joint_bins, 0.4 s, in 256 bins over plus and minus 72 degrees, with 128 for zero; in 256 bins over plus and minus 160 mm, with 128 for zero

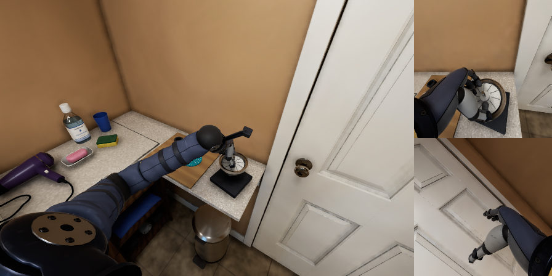R joints 30 33 15 137 5 -78 101, 518 -397 474, 98 22 2, 21 -96 18, 96, tips 15 -12 123, 21 106 124, 4 106 125, -13 107 122, -28 104 102. L joints 35 41 -31 114 29 -85 74, 576 219 128, 17 -34 -93, -89 -46 0, 26, tips 15 -17 107, 17 -72 108, 6 -44 66, -10 -42 59, -22 -41 53. Torso joints 722. Base. Head 33 38. Camera 122 47 597, 66 43 -61, 55 -84 0

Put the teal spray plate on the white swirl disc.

128 128 128 128 128 128 128 255 128 128 128 128 128 128 128 128 128 128 128 128 128 128 128 119 139 142 128 131 134 132 77 128 127 128 128 127 128 128 128 132 128 130 130 129 130 130 128 128 128 128 128 128
